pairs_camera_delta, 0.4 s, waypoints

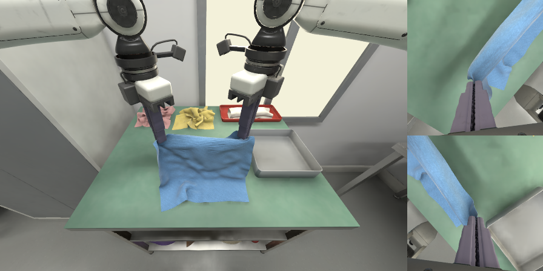R 110 -7 376, 0 74 68, 71 -48 52, 2. L -120 4 377, 0 73 68, 70 48 -52, 2. Base. Head 0 43. Camera 456, 0 -73 -68

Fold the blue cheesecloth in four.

R: position x=+1 y=+6 z=+67 rotation rx=+0.4 ry=+0.0 rz=+0.0 grip=-2 | L: position x=-1 y=+6 z=+66 rotation rx=+0.3 ry=+0.0 rz=+0.0 grip=+3 | base forward=+0 left=+0 turn_left=+0.0
